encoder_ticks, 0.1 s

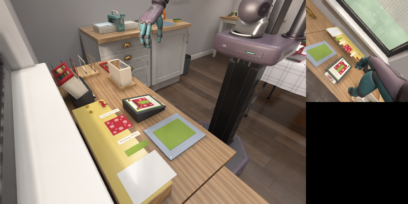R joints 25 18 -17 116 -122 -38 84, 437 -198 291, -4 -2 -100, 98 20 -4, 63, tips 15 7 124, 24 84 126, 6 87 125, -10 40 66, -21 39 60. Torso joints 774. Base. Camera 855 337 486, -49 -63 -60, -79 62 0
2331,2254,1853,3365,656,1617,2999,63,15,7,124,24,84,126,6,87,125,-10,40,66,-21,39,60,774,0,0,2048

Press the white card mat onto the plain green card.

2292,2303,1883,3311,579,1544,2943,43,15,18,124,24,72,126,6,75,125,-11,40,67,-21,39,60,774,0,0,2048
